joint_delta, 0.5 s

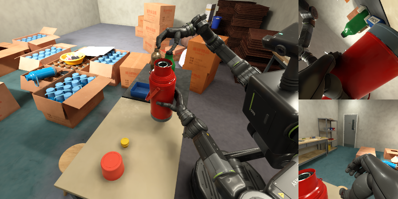R joints 140 66 -88 109 84 -54 70, 571 -221 403, 40 57 -72, 91 -18 37, 40, tips 14 19 125, 21 74 125, 4 74 126, -12 75 121, -27 77 109. L joints 95 33 -93 113 -46 -22 38, 570 -85 197, 90 -42 6, 43 89 -15, 96, tips 1 2 123, 22 -128 110, 5 -127 114, -12 -126 110, -28 -118 91. Torso joints 124. Camera 638 487 634, 0 -79 -62, -100 -3 4

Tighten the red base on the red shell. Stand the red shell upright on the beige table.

R471523512488554570347499t500500500i500500500m500499500r500500500l500500500 L511494459477464556472500t497467502i499510506m499507502r499506503l501501501
